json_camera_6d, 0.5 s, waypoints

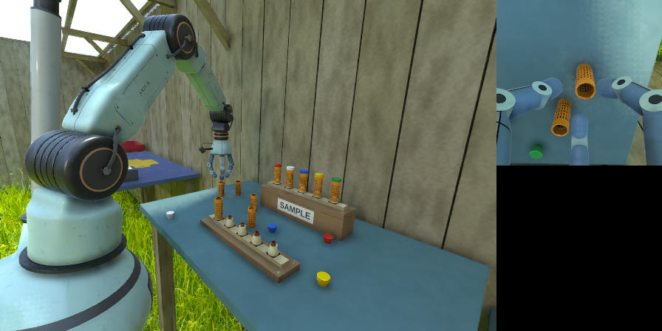R -113 41 945, -3 98 21, -19 -21 96, 39, tips 0 -27 147, 23 14 147, -23 14 147. Base. Camera 346, 2 -97 -22
{"arm": {"position": [-0.113, 0.041, 0.945], "rotation": [-0.981, 0.015, -0.192, -0.191, -0.210, 0.959], "gripper": 0.039, "thumb": [0.000, -0.027, 0.147], "index": [0.023, 0.014, 0.147], "middle": [-0.023, 0.014, 0.147]}, "base": [0.000, 0.000, 0.000]}

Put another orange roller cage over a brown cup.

{"arm": {"position": [-0.114, 0.051, 0.957], "rotation": [-0.981, 0.018, -0.192, -0.191, -0.218, 0.957], "gripper": 0.039, "thumb": [0.000, -0.028, 0.147], "index": [0.024, 0.014, 0.146], "middle": [-0.024, 0.014, 0.146]}, "base": [0.000, 0.000, 0.000]}
